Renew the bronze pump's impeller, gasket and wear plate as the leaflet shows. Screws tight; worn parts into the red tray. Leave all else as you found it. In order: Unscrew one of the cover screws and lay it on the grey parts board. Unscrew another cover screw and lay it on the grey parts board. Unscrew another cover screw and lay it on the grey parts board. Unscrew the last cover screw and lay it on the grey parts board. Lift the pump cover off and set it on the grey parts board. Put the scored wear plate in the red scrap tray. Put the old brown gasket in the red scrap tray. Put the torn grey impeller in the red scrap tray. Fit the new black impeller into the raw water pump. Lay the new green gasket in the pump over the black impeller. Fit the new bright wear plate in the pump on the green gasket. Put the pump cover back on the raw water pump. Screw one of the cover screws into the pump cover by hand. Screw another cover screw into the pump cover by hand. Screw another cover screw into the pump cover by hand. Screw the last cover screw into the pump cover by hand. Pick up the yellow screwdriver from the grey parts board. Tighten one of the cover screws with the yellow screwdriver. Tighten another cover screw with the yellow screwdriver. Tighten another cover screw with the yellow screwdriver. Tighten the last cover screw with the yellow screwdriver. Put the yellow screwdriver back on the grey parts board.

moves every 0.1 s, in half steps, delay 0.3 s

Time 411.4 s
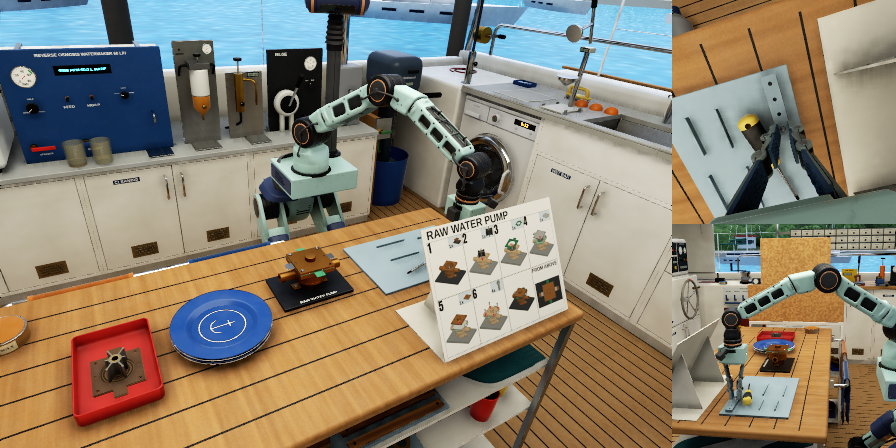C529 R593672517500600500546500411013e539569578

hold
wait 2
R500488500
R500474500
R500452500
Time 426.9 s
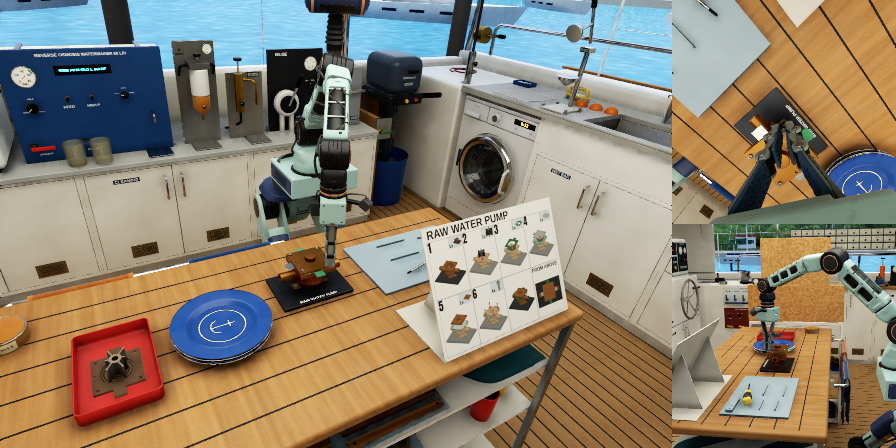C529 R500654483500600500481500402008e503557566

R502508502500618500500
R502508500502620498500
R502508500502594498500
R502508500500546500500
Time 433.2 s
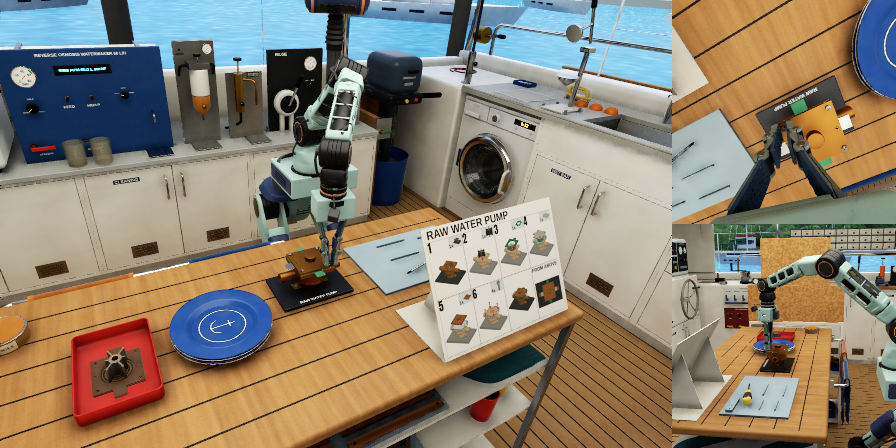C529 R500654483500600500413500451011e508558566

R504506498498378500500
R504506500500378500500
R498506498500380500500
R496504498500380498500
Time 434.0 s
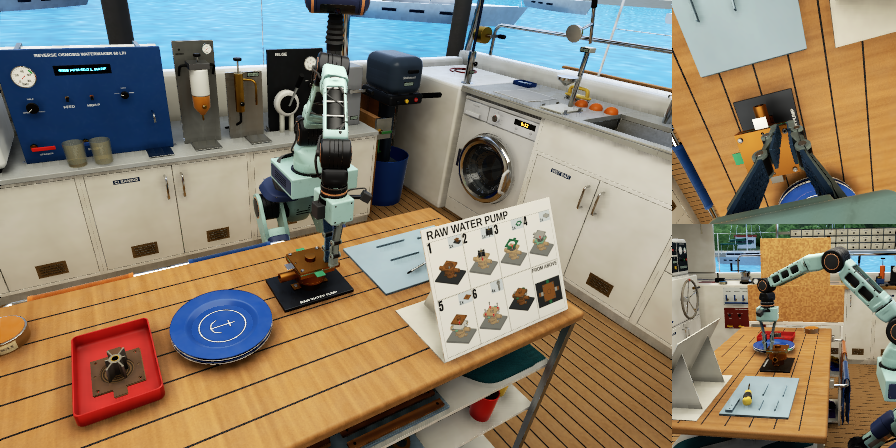C529 R501654483500600501567500425014e496556565

R498504496500380500500
R500504498500380498500
R502504498500380498500
R502504498498382500500
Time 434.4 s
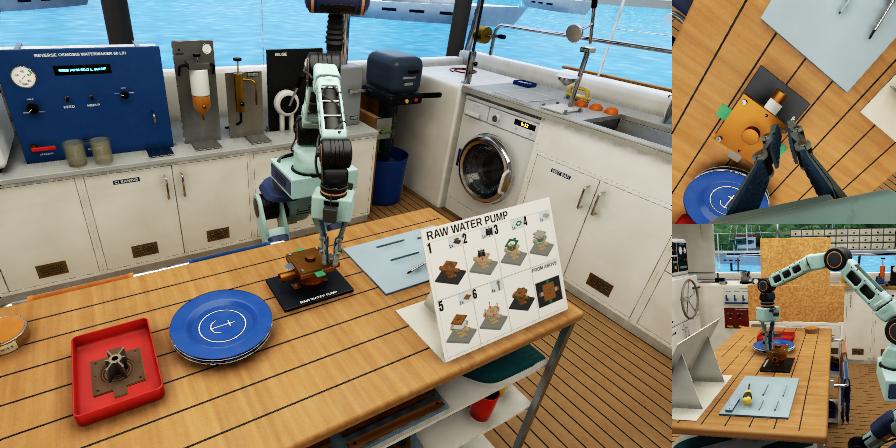C529 R501654483500600500600500505013e491555565

R502504498498382500500
R502504500500382498500
R498504500500382500500
R496504498500384500500
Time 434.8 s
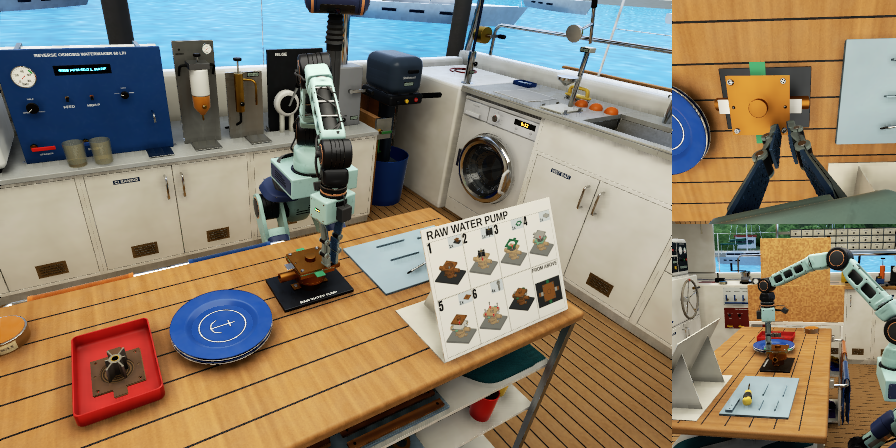C529 R501654483500600500558500581014e485556564

R498504500500382500500
R496504498500382500500e464510494
R498504498498380500500
R498504498498382498500
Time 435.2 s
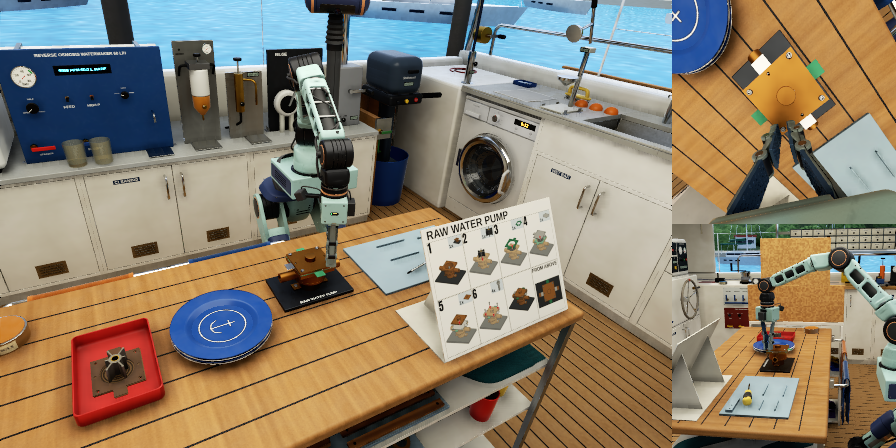C529 R501654483500600501474499597014e479557563

R500504500500382498500
R500504498500380500500
R500504498498382500500
R500506498498390500500
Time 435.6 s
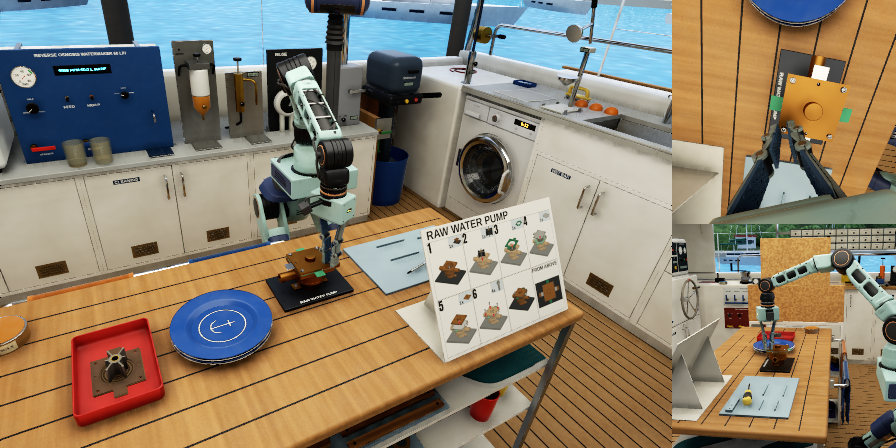C529 R501654483500600500409500541014e472559562

R500506498500430500500
R502506498500474498500
R502506498500496498500
hold
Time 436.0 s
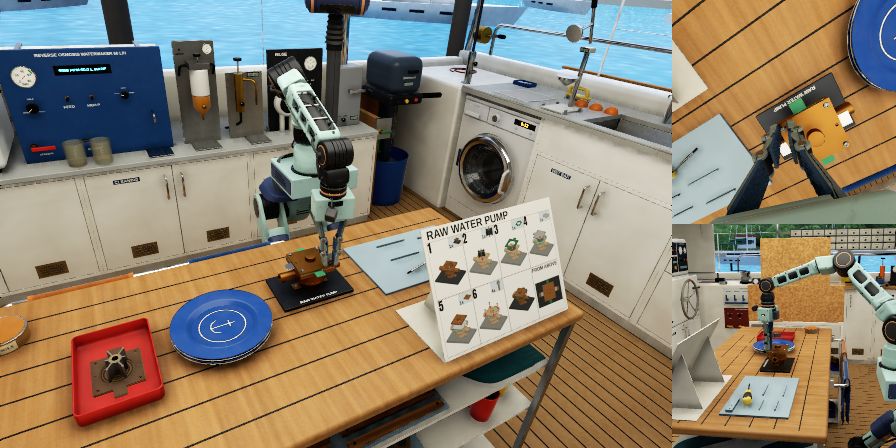C529 R501655483500600500405500469013e468561560

R500506498500502500487
hold
hold
R500504498
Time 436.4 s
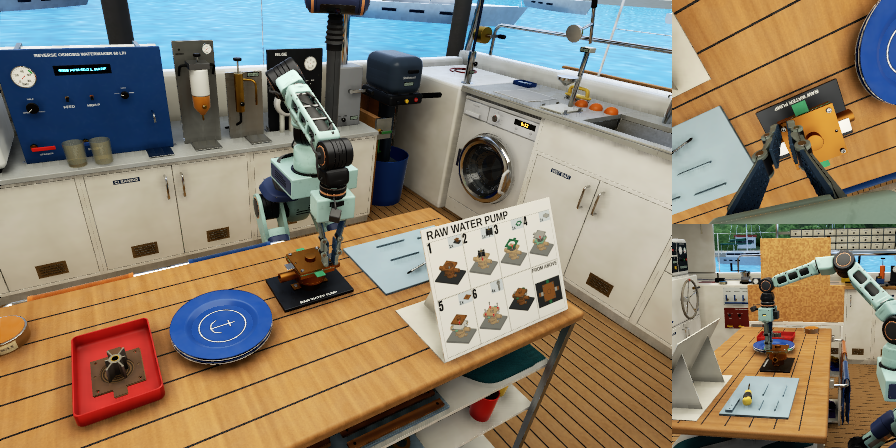C529 R501655483500600500406500467012e467562560

R500504498500510500500
R500504498500550500500
R500504498500594500500
R500504498500616500500
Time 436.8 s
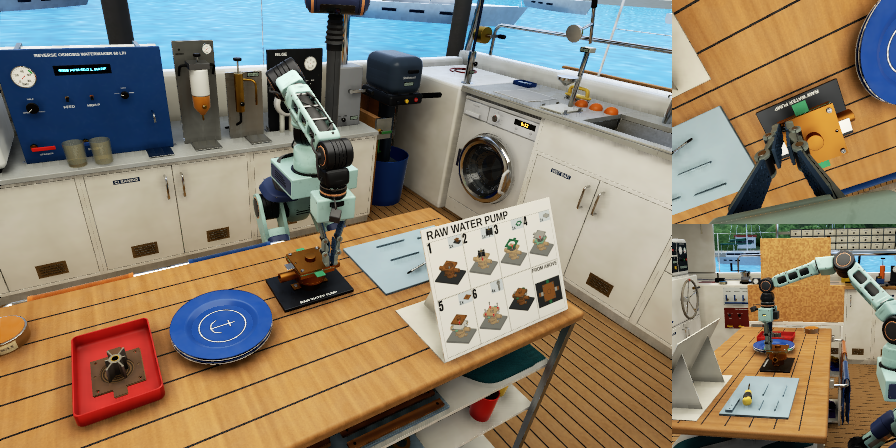C529 R501655483500600500405500469008e467562560

R500504498500624500500
R500504498500624500500
R500504498500622500500
R498506498502622500500
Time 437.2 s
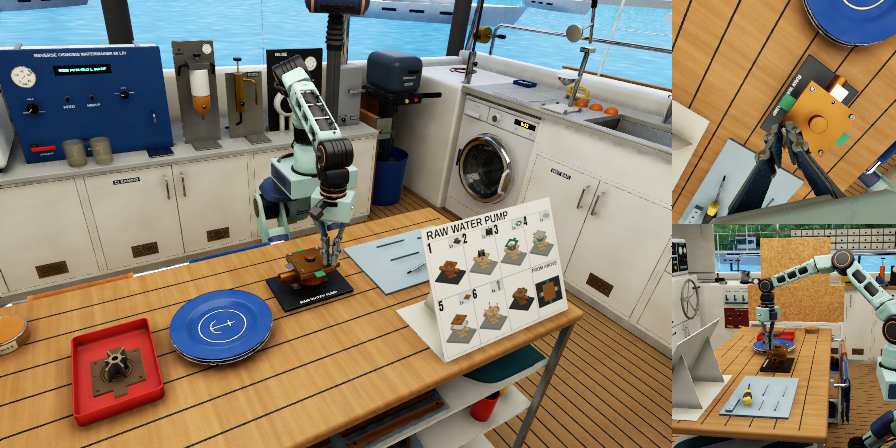C529 R501655483500600500410500544008e473559562

R498506500502622498500
R498506500500622500500
R498506500500622500500
R498506500502620500500
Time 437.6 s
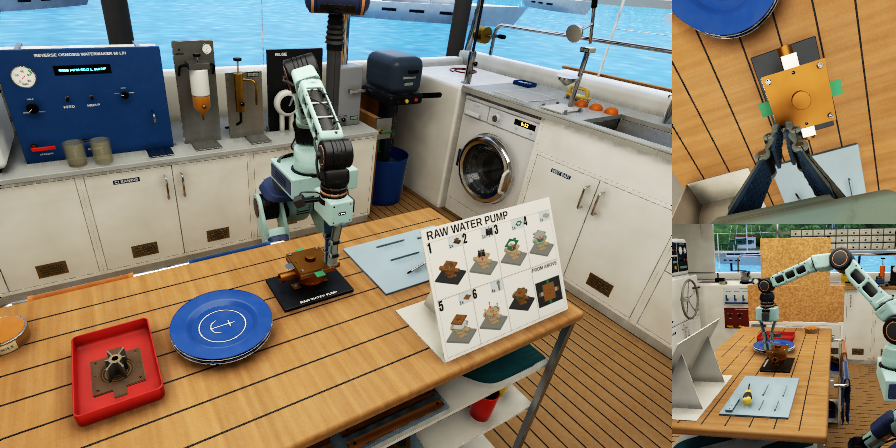C529 R501655483501600500477500597008e479557563

R498506502502624500500
R498506502502622500500e522496505
R500506502502622500500
R500506502502622500500
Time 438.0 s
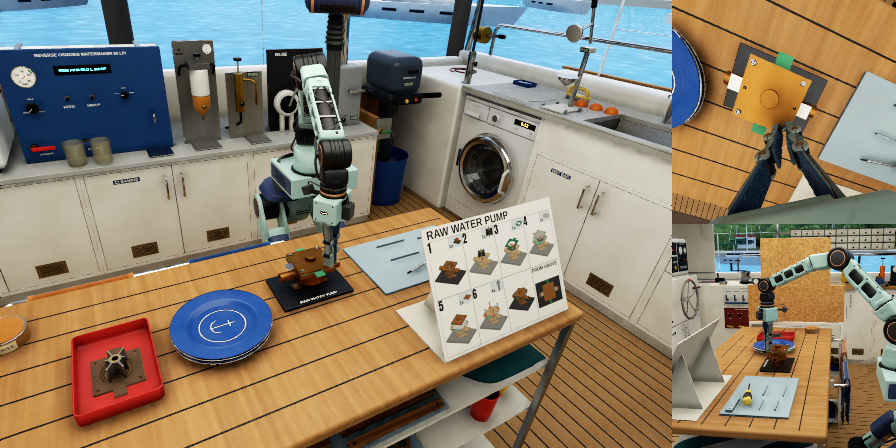C529 R501654482500600500562500579008e485556564

R500508502502620500500
R500508502502620500500
R500508504502622498500
R502508504502624498500
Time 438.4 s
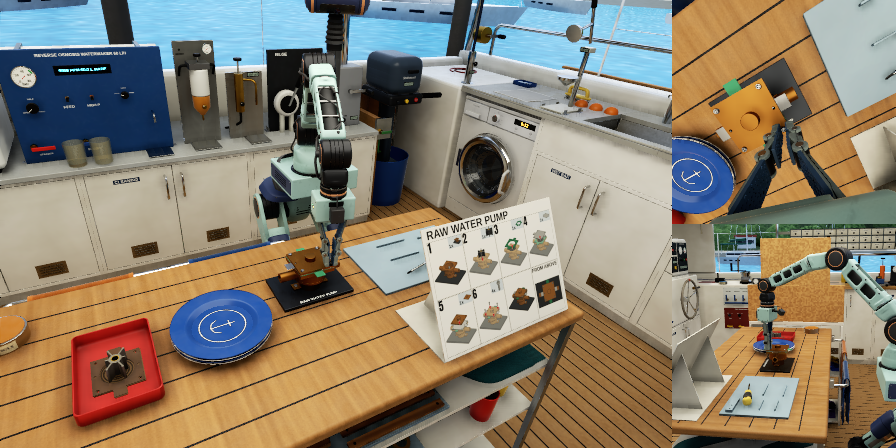C529 R501654482500600500600500502008e491555565

R502508504502622500500
R502508504502622500500
R502508502502622500500
R502508502502622500500
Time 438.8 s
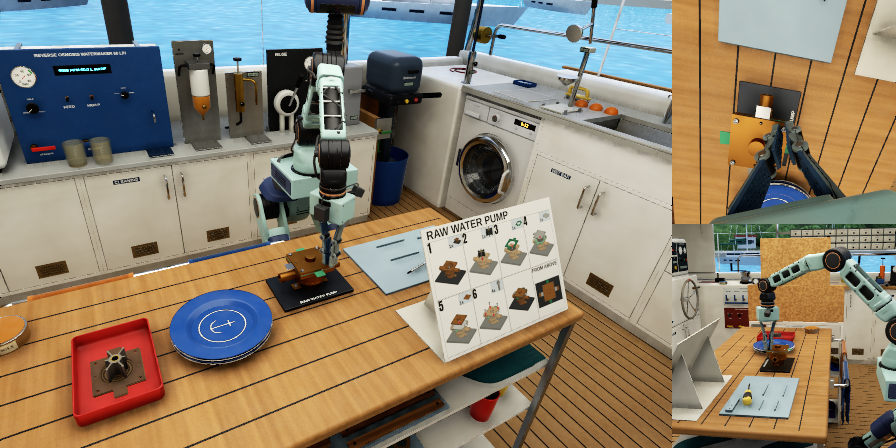C529 R501654482500600500565500424008e496556565

R502508502502622498500
R504510502502622500500
R504510502500622500500
R504510502500622500500
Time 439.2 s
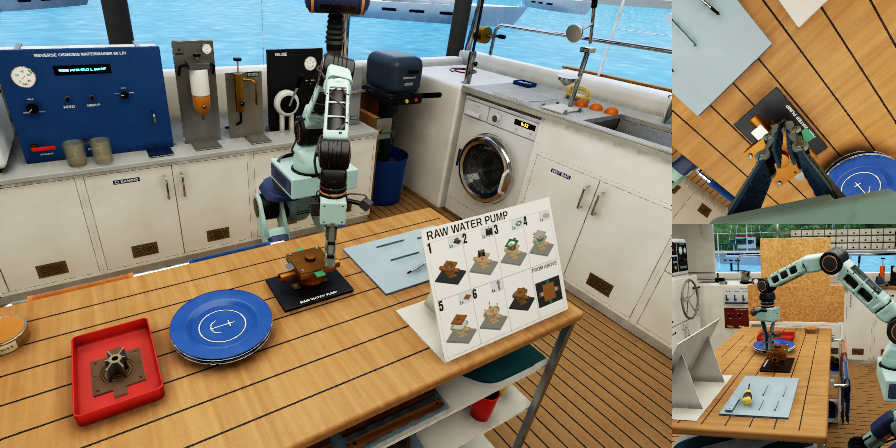C529 R500654483500600500481500402008e503557566

R502510500502620500500
R502510500502622500500
R502510500502614500500
R502510500500574500500
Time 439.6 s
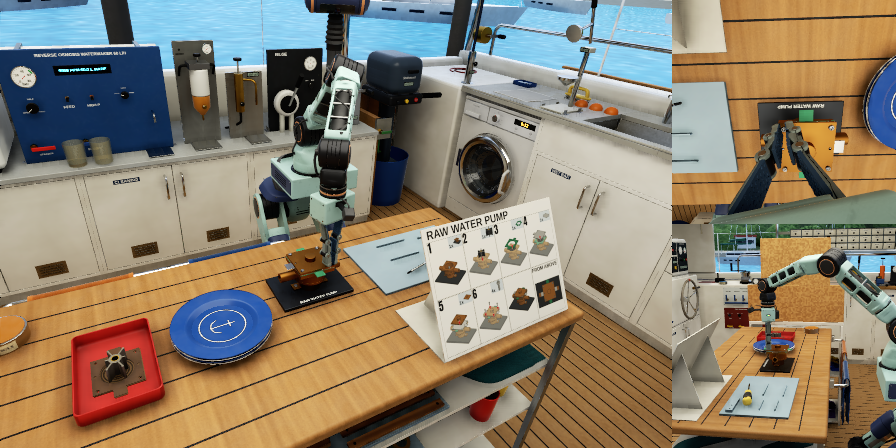C529 R501654483500600500412500452008e509559566

R502510500500530500500
hold
hold
R502510500500502500510
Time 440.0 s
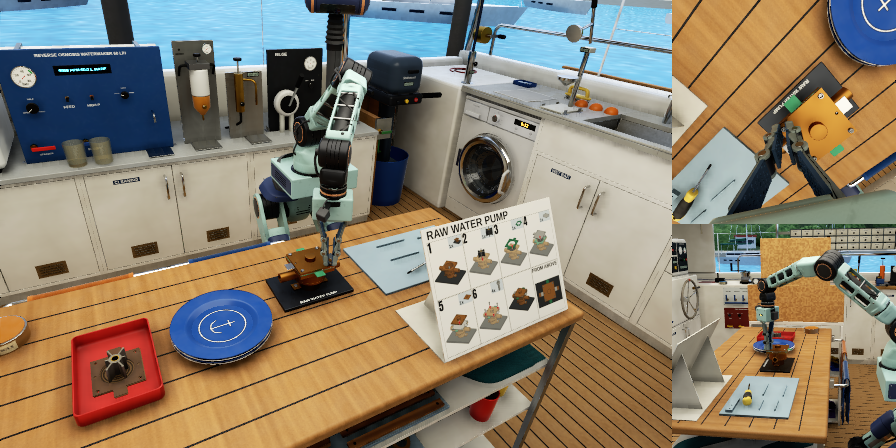C529 R501654483500600500400500504008e513560566

R502510500500502500505
hold
hold
hold
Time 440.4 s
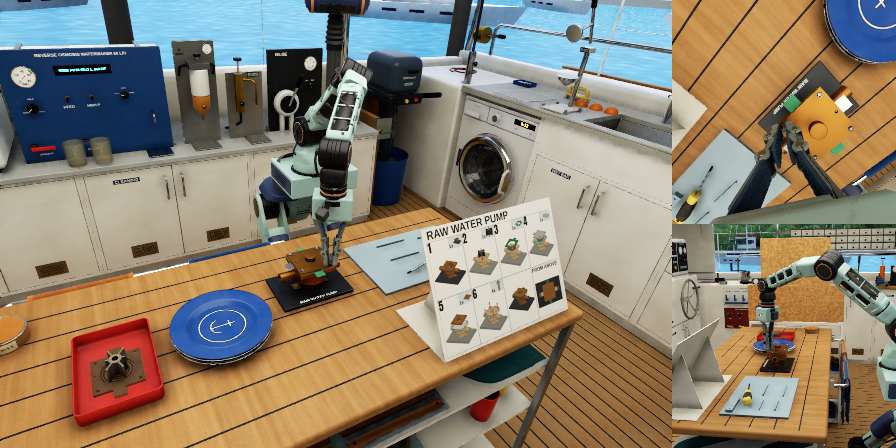C529 R501654483500600500400500505013e513560567

R502510500
hold
hold
hold
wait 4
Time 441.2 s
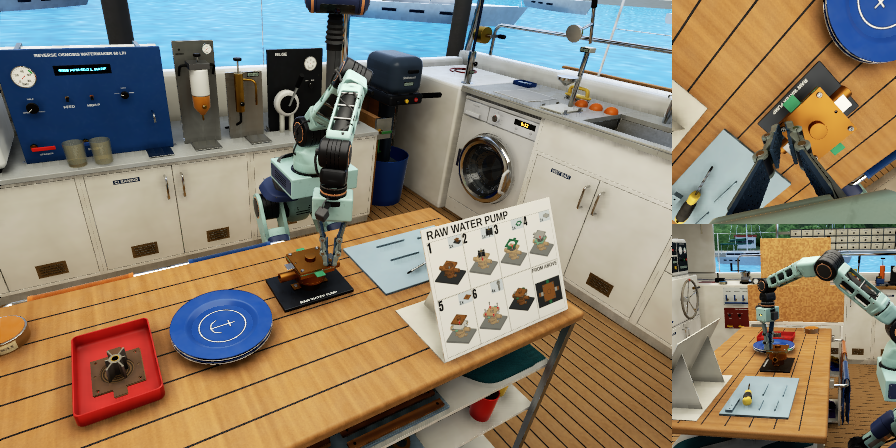C529 R501654483500600500400500505012e513560566

hold
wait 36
R502510500502492500500
R502510500502452500500
R502508500500408500500
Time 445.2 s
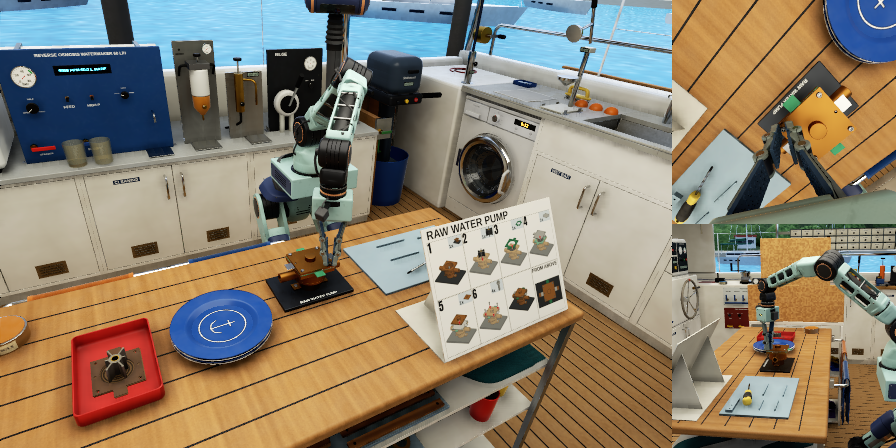C529 R501654483500600500400500505012e513560567

R504508500500386498500
R506506498500380498500
R506506498500380498500
R506506498500378498500
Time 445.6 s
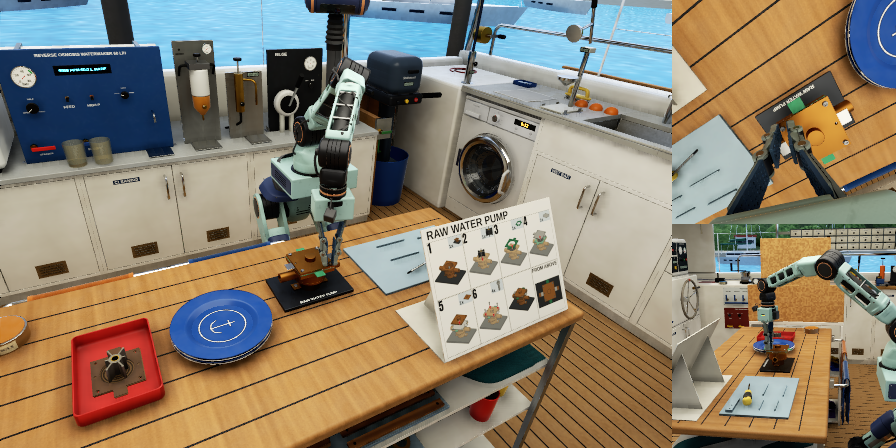C529 R500654483499600500408500460013e509559566

R504506498500380498500
R504506500500382498500
R504506500500380498500
R502506500500382498500
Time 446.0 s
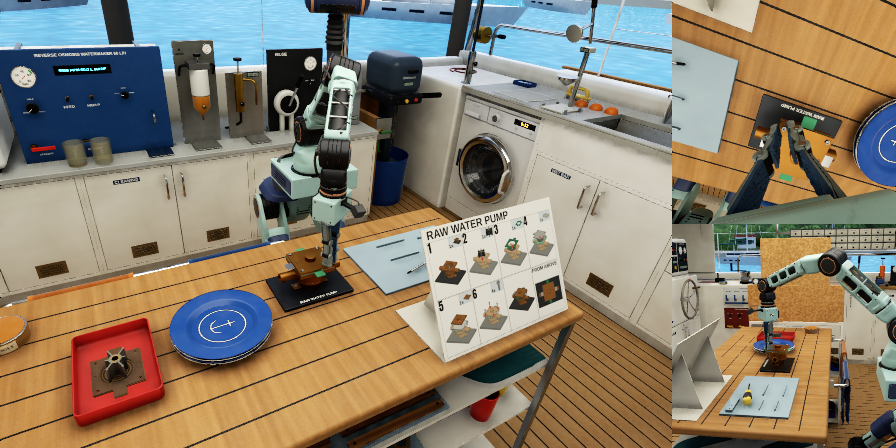C529 R500654483500600500474500404012e503557566

R500506498500380498500
R500506498498380500500e464496496
R500506496498380500500
R500506496500382498500
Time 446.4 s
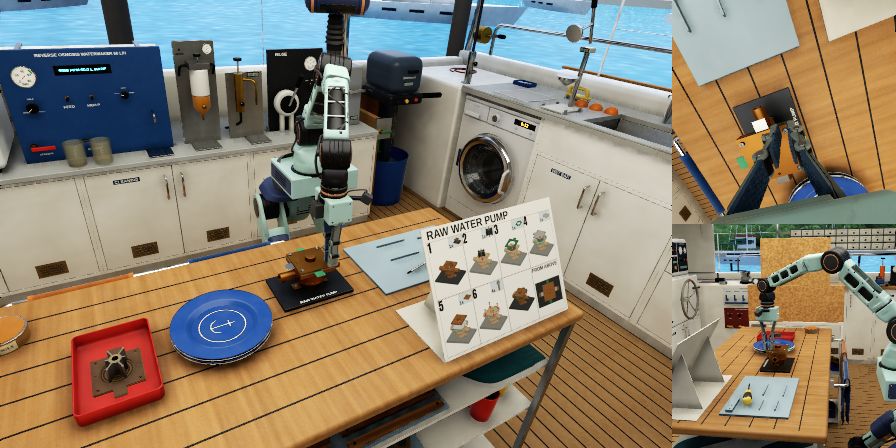C529 R501654483500600501558500418013e497556565

R498504496500382498500
R500504498498382498500
R502504498498380498500
R502504498500380500500
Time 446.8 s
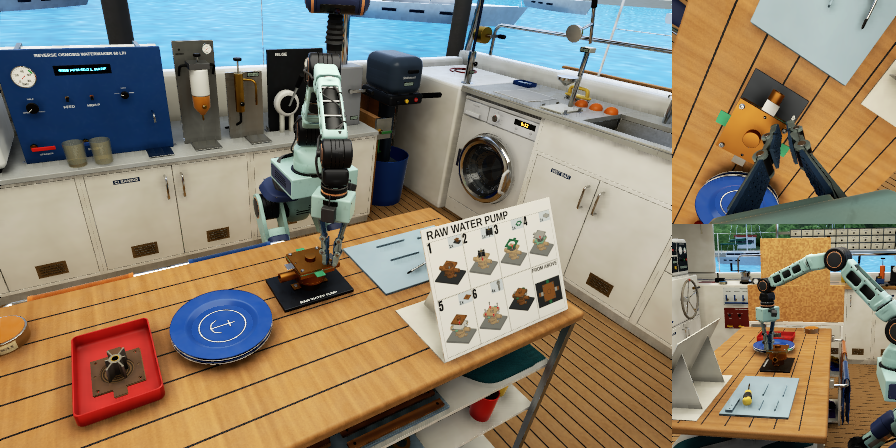C529 R501654483500600501600500494013e490555565

R502504498500380500500
R502504498498382498500
R500504500500380498500
R498504498500380500500
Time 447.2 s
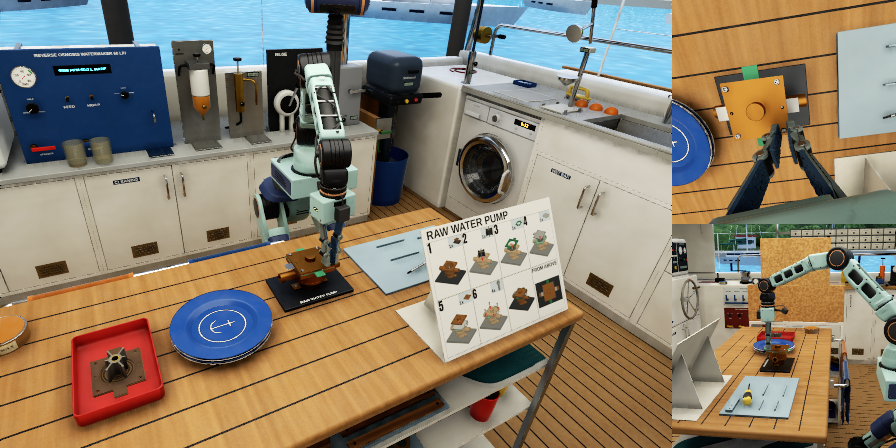C529 R501654483500600500568500574013e484556564

R498504498498382500500
R500504500498382500500
R498504500500380500500
R498504498500380500500
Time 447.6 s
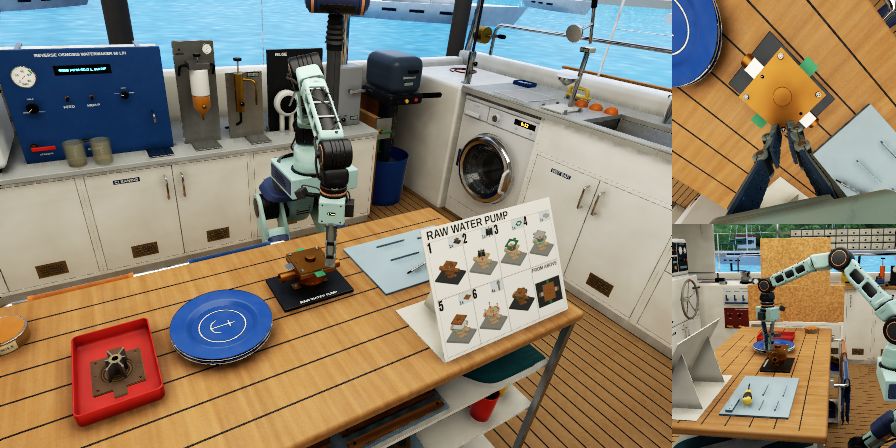C529 R501654483500600500485500599013e478557563

R498506498498380500500
R498508498498380500500
R498510498500382500500
R498512498500390500500
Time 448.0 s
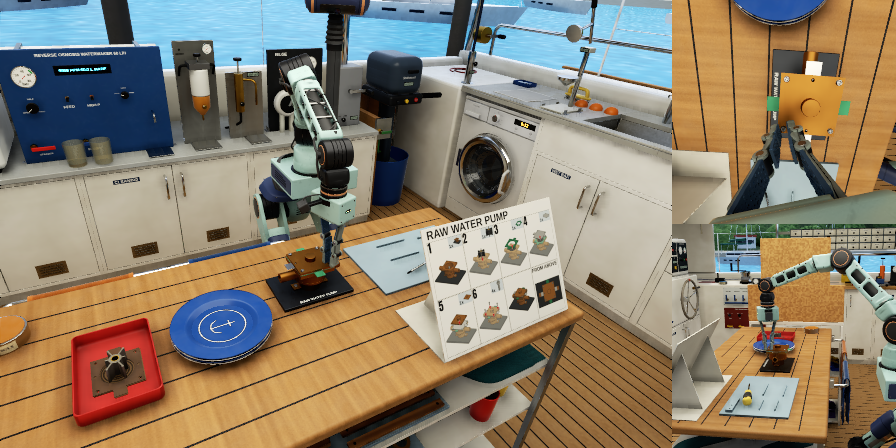C529 R501654483500600500414500550013e473559562

R500510496500432498500
R502510498500474498500
hold
hold
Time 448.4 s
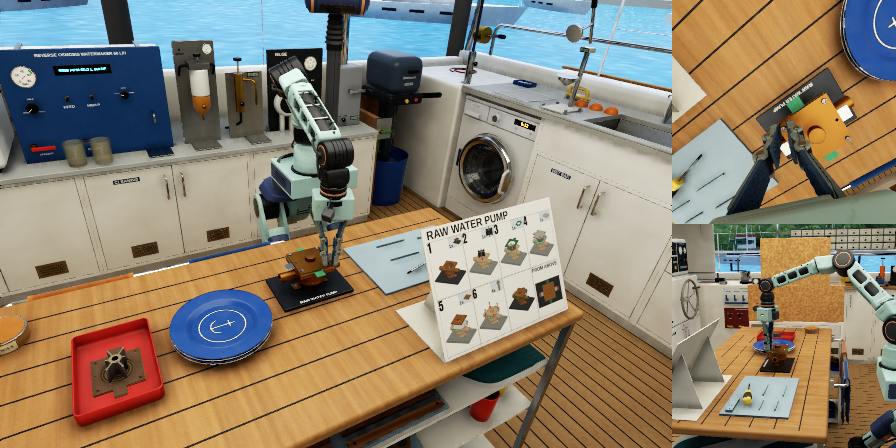C529 R501655483500600500404500472012e468561560

R502510498500502498494
R502510498500502498494
R502510498500502500494
R502510498500502500490
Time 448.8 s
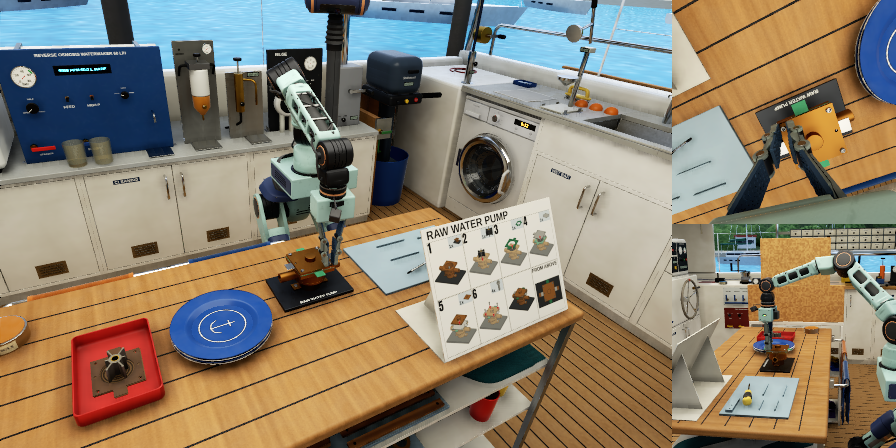C529 R501655483500600500406500467012e468561560

R500510498500510498500
R500510498500550498500
R502510498500594500500
R500510498500618500500e522492503
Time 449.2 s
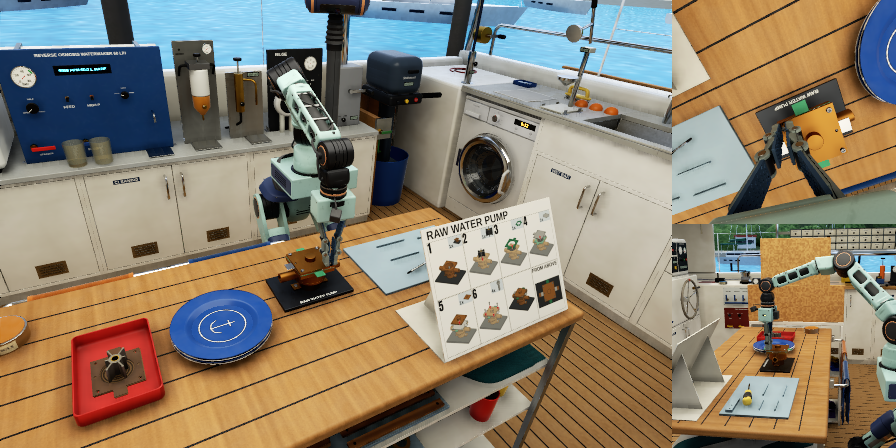C529 R501655483500600500405500467008e468561561

R500510496502622500500
R500510498502622500500
R498512498500624500500
R498512498500622500500
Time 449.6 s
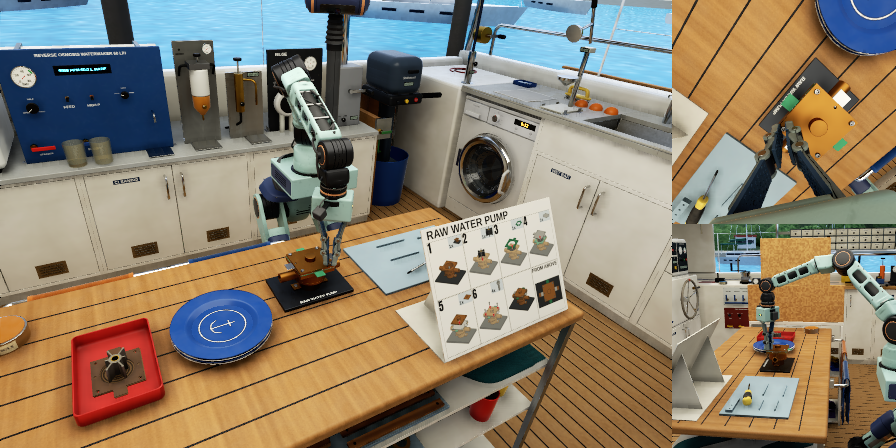C529 R501655483500600500406500533008e472559561

R498512498502622500500
R498512500502624500500
R498512500502622500500
R498512500502620500500
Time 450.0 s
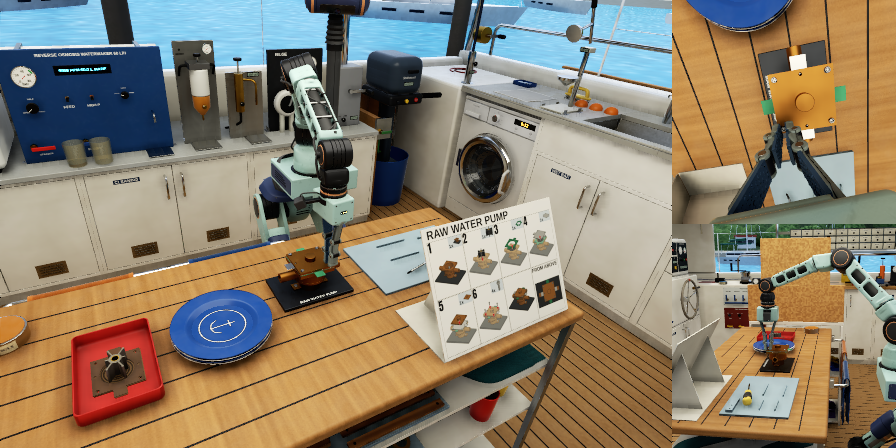C529 R501655483501600500466501594008e478557563

R498512502502622500500
R498512502502620500500
R498512502502622500500
R500512502504622500500
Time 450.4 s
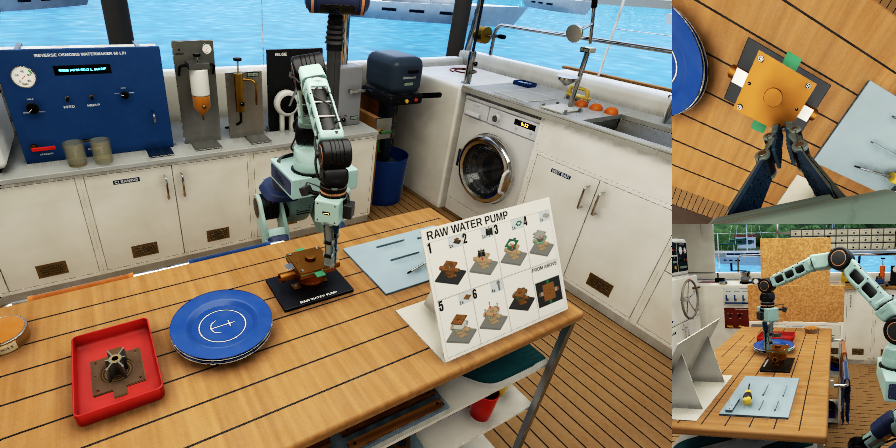C529 R501654482501600500552500585008e484556564

R500512502504622500500
R500512504502622500500
R500512504502622500500
R502512504502624498500
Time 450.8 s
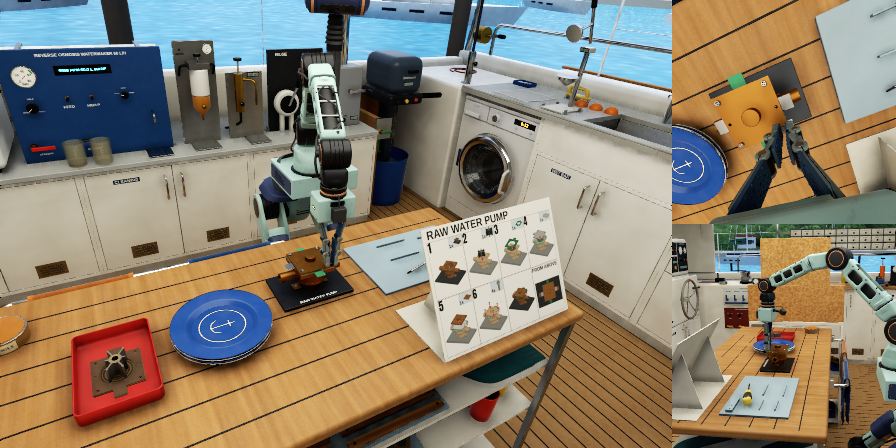C529 R501654482500600500599500513008e491556565

R502512504502622498500
R502512504502622500500
R502512504502622500500
R504514502502622500500
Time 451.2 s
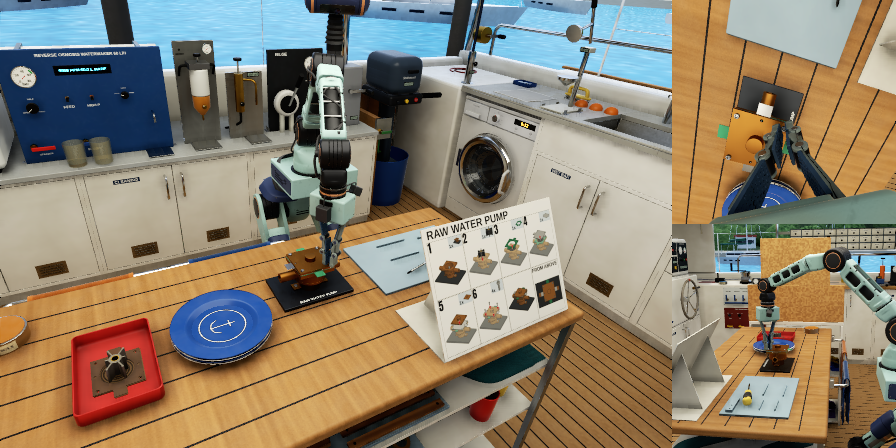C529 R500654482501600500572499431008e497556566

R504514502502620498500
R504514502502622498500
R504514502502622498500
R504514502502622500500
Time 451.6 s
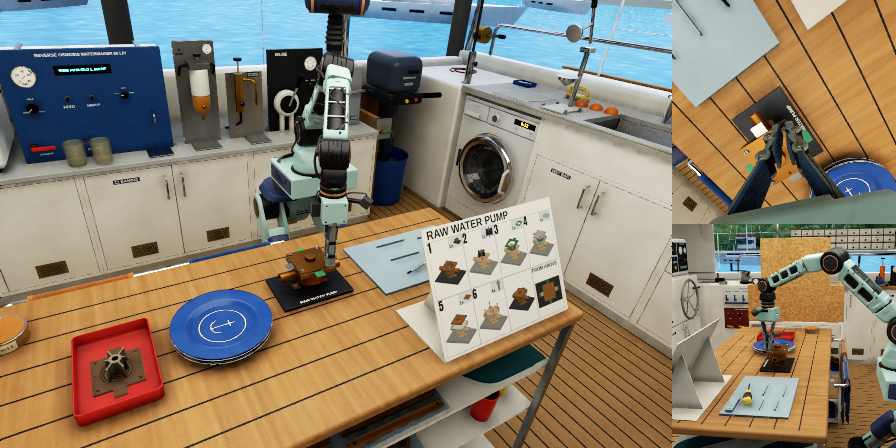C529 R500654483500600500492500400007e503557566

R504514500502622500500
R504514500502622500500
R502514500502616500500
R502514500500572500500
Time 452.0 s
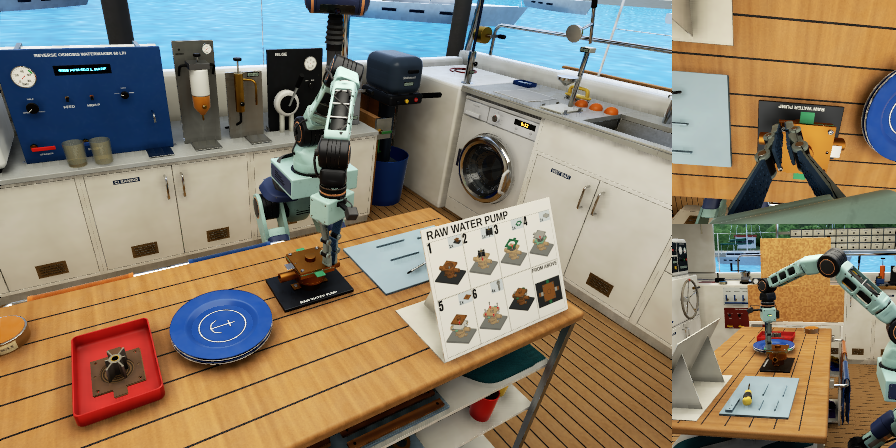C529 R500654483500600500418500443008e509559566

R502514500500528500500
hold
hold
R502514500500502500510
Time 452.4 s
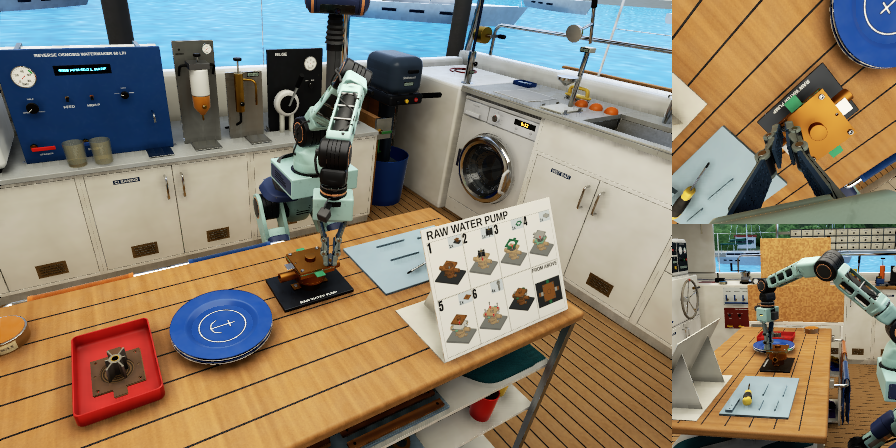C529 R501654483500600500400500503008e513561566

R502514500500502500505
hold
hold
hold
